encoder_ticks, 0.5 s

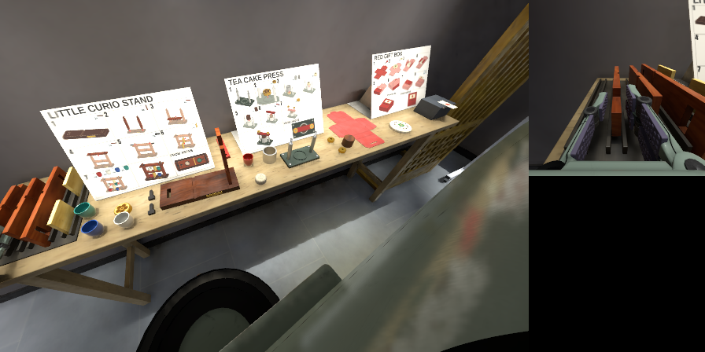R joints -89 54 58 72 65 47 67, 784 473 855, 98 -18 -9, -18 -98 0, 30. Torso joints 602. Base. Camera 221 -43 1328, 54 -36 -76, -55 -83 0
1033,2658,2707,2865,2787,2585,2814,30,602,0,0,2048

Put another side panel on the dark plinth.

1082,2670,2696,2824,2781,2567,2829,30,602,0,0,2048
